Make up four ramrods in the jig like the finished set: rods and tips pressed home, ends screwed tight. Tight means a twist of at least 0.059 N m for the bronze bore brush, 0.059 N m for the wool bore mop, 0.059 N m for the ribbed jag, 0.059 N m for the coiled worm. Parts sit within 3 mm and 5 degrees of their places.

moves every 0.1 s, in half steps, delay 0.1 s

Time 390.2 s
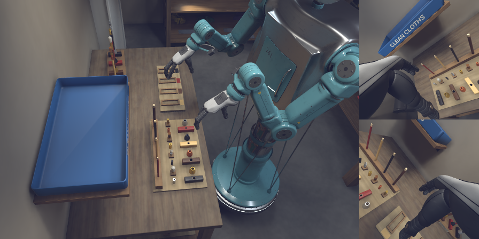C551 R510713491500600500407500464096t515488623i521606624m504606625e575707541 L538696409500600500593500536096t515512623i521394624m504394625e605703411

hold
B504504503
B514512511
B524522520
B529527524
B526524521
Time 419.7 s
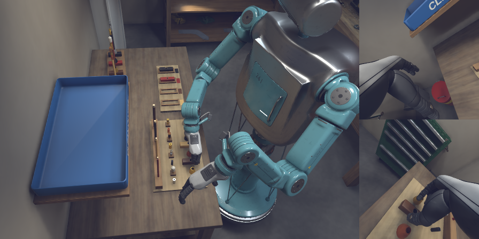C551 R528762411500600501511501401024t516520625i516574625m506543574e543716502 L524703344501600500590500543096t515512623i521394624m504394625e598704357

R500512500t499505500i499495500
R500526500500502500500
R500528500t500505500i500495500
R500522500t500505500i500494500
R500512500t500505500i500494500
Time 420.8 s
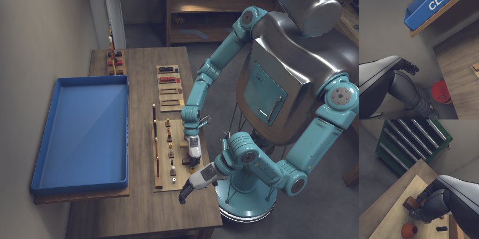C551 R528768411500600500510500401009t515529625i515563626m506543574e545717502 L524703344501600500590500543096t515512623i521394624m504394625e598704357

R500496500t501513496m500500497
R500472500t501515496i502486496m500500497
R498444504m500500497
R493428528m500500497
R486428554498500499500
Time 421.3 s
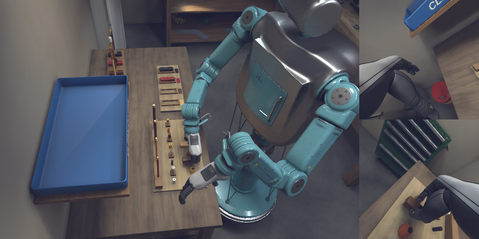C551 R528762411499600500510500401008t515530624i516562626m506544570e543716503 L524703344501600500590500543096t515512623i521394624m504394625e598704357

R480454580497500501500i502486495m500500497
R477482598496500503500e504492594
R475498608
R474500610497500501500t502514496m500500497
R473502607496498503500
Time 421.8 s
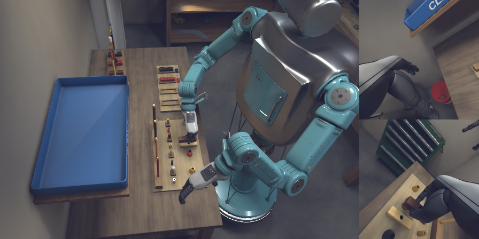C551 R522752433498600498510498401008t515530624i516562626m506544566e542713524 L524703344501600500590499543096t515512623i521394624m504394625e598705357

R473502607
R473500607499500502500m500501499
R473500607496500503500
R475502608
R475502608497500501500
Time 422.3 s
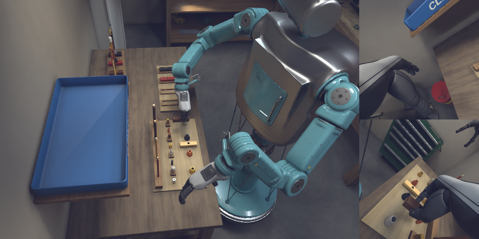C551 R515752462495600495511495401008t515530625i516562626m506544563e546701550 L524703344501600500590500543096t515512623i521394624m504394625e598704357

R473500607498500504500
R473500607498500504500
R473500607497500501500e521440547
R473502607497498501500
R473502607496498503500
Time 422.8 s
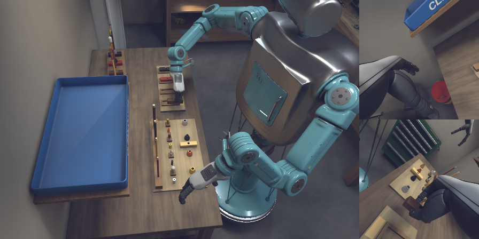C551 R508752491493599492511493401008t515530625i516562626m506545563e552683567 L524703344501600500590500543096t515512623i521394624m504394625e598704357

R474502605
R476512602498500504500
R478526592498500504500
R486538560
R494542526
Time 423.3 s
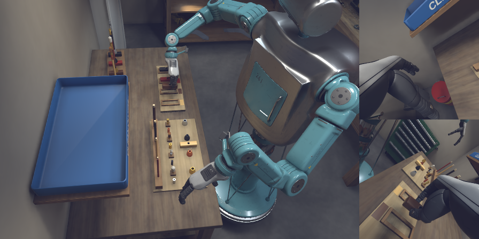C551 R501755518491599489512490401008t515530625i516562626m506545563e557677573 L524703344501600500590500543096t515512623i521394624m504394625e598704357

R499530506
hold
R500500500
hold
R500502500
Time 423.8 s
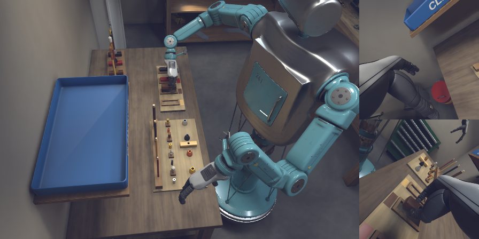C551 R501761522491599489512490401008t515530625i516562626m506545563e557682571 L524703344501600500590500543096t515512623i521394624m504394625e598704357

R498508499502500501500
R498514499504502502500
R500514500
R500512500
R500510500
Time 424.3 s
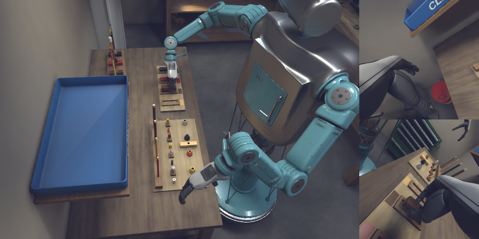C551 R500763522490599491511492401008t515530625i516562626m506545563e558684570 L524703344501600500590500543096t515512623i521394624m504394625e598704357

R500508500
R504504502
R504500504
R504500504502500501500
R504502502504500500500
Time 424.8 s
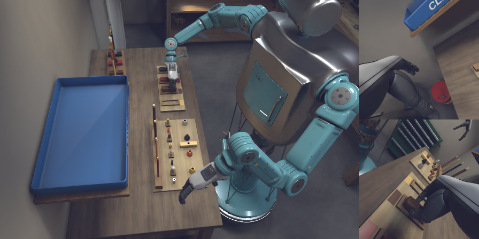C551 R501765522490599491511492401008t515530625i516562626m506545563e558684570 L524703344501600500590500543096t515512623i521394624m504394625e598704357

R502502501507500499500
R501504498510502498500
R502506496512502499500
R501506498513500497500
R499506497508500493500
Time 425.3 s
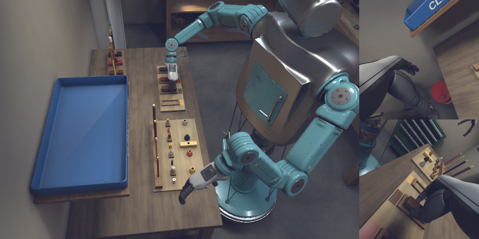C551 R501765522490599498510499401008t515531624i516562626m506545563e557683570 L524703344501600500590500543096t515512623i521394624m504394625e598704357

R498506499504500491500
R498506499503500490500
R498506499500500491500t503514496
R496506498501500494500
hold
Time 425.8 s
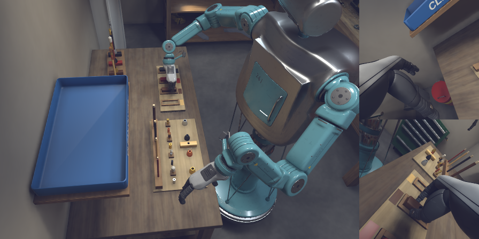C551 R501767522497600502510502401008t515531624i516562626m506545563e554685568 L524703344501600500590500543096t515512623i521394624m504394625e598704357

R498502499501500498500
hold
hold
hold
R500504500t501507498i500493498
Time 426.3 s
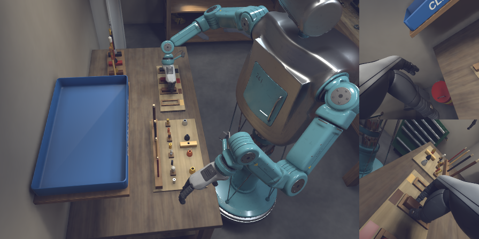C551 R500767522500600502510502401008t516530625i516562625m506545563e553686567 L524703344501600500590500543096t515512623i521394624m504394625e598704357

Rt500499500i500499500
Ri500501500
Rt500499500i500502500
R499502502t500499500i500503500
R499500502t500498499i500504500
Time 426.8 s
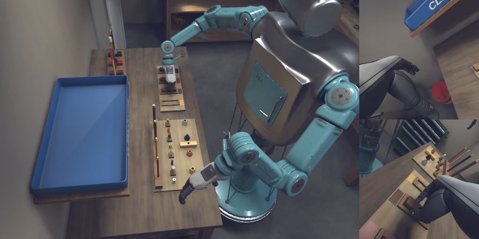C551 R500767522499600502510502401011t516528625i516562625m506545563e553686567 L524703344501600500590500543096t515512623i521394624m504394625e598704357

R500496500t500492499i500511500m500500502
R500490500t500493500i500513500m500500506
R498468499i500508500e496468513
R502446492i499502500m500500506
R510444462m500499505
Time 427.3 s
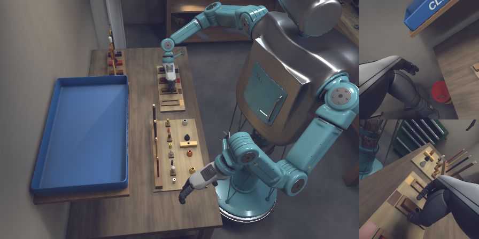C551 R500762521499600502510502401025t515520624i516575625m506545569e553683568 L524703344501600500590500543096t515512623i521394624m504394625e598704357

R519454431m500499505
R526474408i500499500
R529490398498500499500
R531498395
R530500396
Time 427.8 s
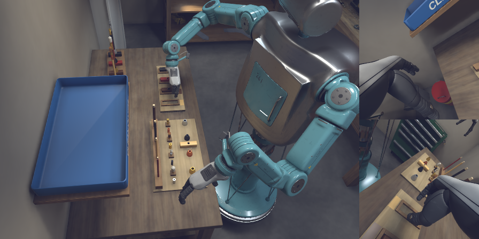C551 R506754500499600502510502401024t515520625i515574625m506543574e550680568 L524703344501600500590499543096t515512623i521394624m504394625e598704357

R530500396
R531500395
R531500395498500499500
R531500395
R530500396497500501500
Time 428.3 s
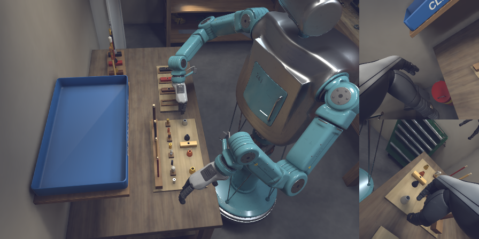C551 R514754472500600502510502401024t515520625i515574625m506543574e547695556 L524703344501600500590500543096t515512623i521394624m504394625e598704357

R530498396
R530500396
R530502396498500499500
R528512400
R527524411
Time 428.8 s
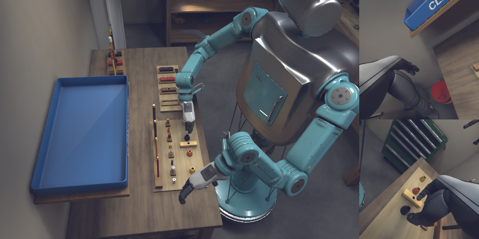C551 R522754444500600501510501401024t515520625i515574625m506543574e543709536 L524703344501600500590500543096t515512623i521394624m504394625e598704357

R518536442
R508540475
R503528495
hold
hold
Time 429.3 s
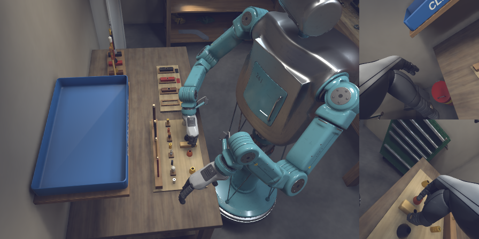C551 R525762433500600500510500401024t515520625i515574625m506543574e544715524 L524703344501600500590500543096t515512623i521394624m504394625e598704357

hold
R500512500t500505500i500496500
R500526500
R503528499t500505500i500496500
R503522499t500505500i500496500
R500512500t500505500i500496500
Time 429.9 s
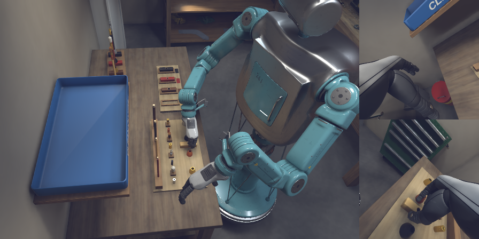C551 R525766433500600500510500401017t516525625i515570625m506543574e546715523 L524703344501600500590500543096t515512623i521394624m504394625e598704357

R500506500t500505500i500496500
Rt500505500i500496500
Rt499504500i500496500
Rt499502500i500498500
Rt500504499i500496499
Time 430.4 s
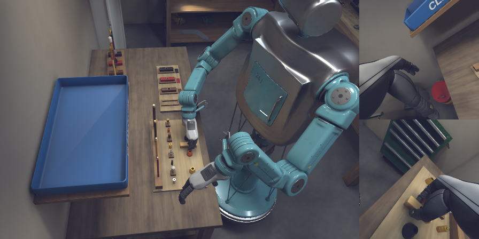C551 R526768433500600500510500401009t516531625i515565626m506543574e546716523 L524703344501600500590500543096t515512623i521394624m504394625e598704357

Rt501509497i501491497m500500497
R500496500t501513496i502487496
R500474500m500500497
R498450504t501513496m500500497
R492432521m500500497
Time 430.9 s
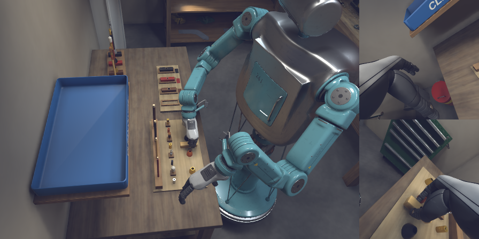C551 R526766433500600500511500401007t515532624i516564625m506544571e546715523 L524703344501600500590500543096t515512623i521394624m504394625e598704357

R486428542497500501500m500500497
R477450569496498503500
R471478588496498503500m500500497
R468494596496500503500
R467498597494500504500
